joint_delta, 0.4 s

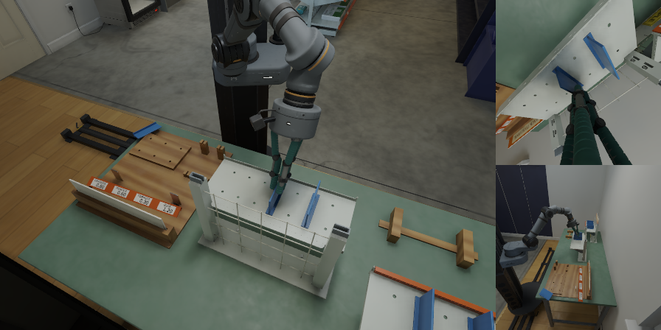R joints 9 -33 36 70 -41 70 -142, 720 93 226, 38 -19 -91, 43 90 -1, 8. Torso joints 703. Base. Camera 1125 27 768, -66 -1 -75, 2 100 -3

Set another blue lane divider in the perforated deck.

R502497499506500494505517
